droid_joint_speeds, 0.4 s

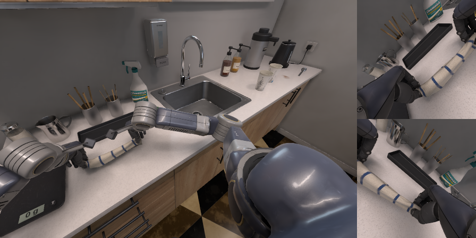R joints 37 70 -75 104 43 -86 52, 526 -108 52, 0 0 -100, 100 10 0, 0, tips 16 39 124, 21 56 126, 4 50 126, -12 47 122, -28 49 110. L joints 36 73 -77 102 47 -83 52, 528 98 52, 0 0 -100, -99 15 0, 0, tips 15 -37 126, 21 -51 126, 4 -47 126, -12 -46 122, -28 -49 109. Torso joints 553. Base. Camera 104 -47 512, 62 -42 -66, -56 -83 0

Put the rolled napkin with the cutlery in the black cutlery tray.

[-0.03, 0.09, 0.05, -0.09, 0.09, 0.01, -0.04, 1.00, 0.000, 0.003, 0.000, -0.001, -0.004, -0.004, 0.000, -0.003, 0.000, 0.000, 0.000, 0.000, 0.000, 0.000, 0.000, -0.05, 0.09, 0.04, -0.09, 0.08, 0.01, -0.02, 1.00, 0.000, 0.000, 0.000, 0.000, 0.000, 0.000, 0.000, 0.000, 0.000, 0.000, 0.000, 0.000, 0.000, 0.000, 0.000, 0.000, 0.000, 0.000, 0.000]
